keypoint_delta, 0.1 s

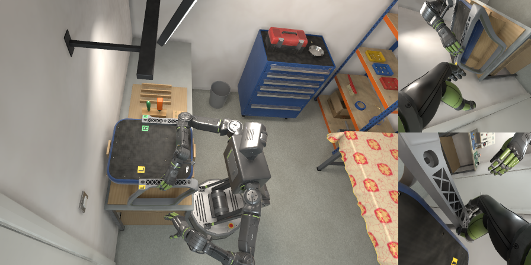R -23 1410 521, -61 79 -5, 7 -1 -100, 39, tips 15 19 124, 20 73 126, 4 74 126, -12 62 120, -28 82 110. L 39 1342 264, -58 81 -9, 13 -1 -99, 73, tips 15 -3 125, 21 -91 125, 4 -91 125, -13 -91 122, -27 -92 108. Base. Camera 2486, 11 84 53, 99 -13 0

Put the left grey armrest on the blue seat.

R501507501501499485499499514t503542485i500473492m501481492r500500500 L500500500500500504501500495t500501500i500500500m500500500r500501500l500500500 B500500500
